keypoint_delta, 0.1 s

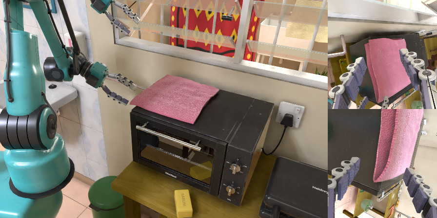R -127 503 894, 86 48 -18, 44 -87 -24, 77. L -128 295 1085, 75 66 -2, 62 -71 -35, 61. Camera 784, 1 54 84, 100 -1 0

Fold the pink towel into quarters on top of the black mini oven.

R523503486 L500500500
